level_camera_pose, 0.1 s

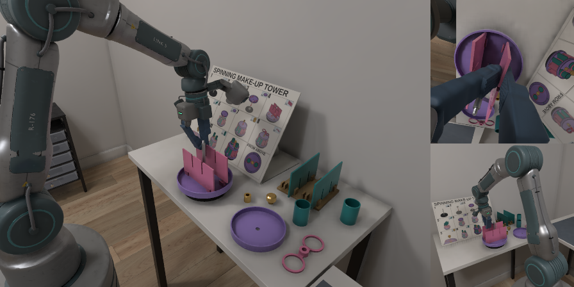R -44 452 784, 10 99 -10, 79 -1 62, 3. Base. Camera 1370, -1 49 87, 100 2 0
R489613446510599490579499562003 B500500500

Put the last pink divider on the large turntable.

R489615446509599490580499560000
